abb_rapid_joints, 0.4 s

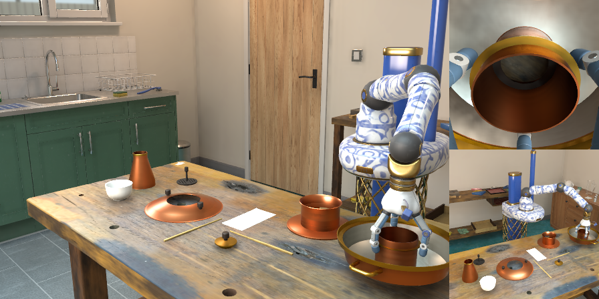R joints -47 71 -41 60 44 63 99, 591 286 842, -1 -1 -100, -3 -100 1, 107, tips 0 -63 147, 53 30 147, -52 30 147. Torso joints 578. Base. Camera 1683 650 1363, -74 -63 -24, -64 77 -2
MoveAbsJ [-47.1,71.3,-40.6,60.1,43.5,62.9,99.4], vmax, fine, tool0;
g_MoveTo 106.7;
Set_thumb [0.0,-62.6,147.1];
Set_index [52.7,30.4,147.1];
Set_middle [-52.4,30.4,147.1];
Set_torso [578.3];
Set_base [0.0,0.0,0.0];

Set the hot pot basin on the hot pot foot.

g_MoveTo 97.5;
Set_thumb [0.0,-54.3,146.9];
Set_index [44.4,25.6,146.4];
Set_middle [-41.6,23.7,146.1];
Set_base [-0.1,0.0,0.0];
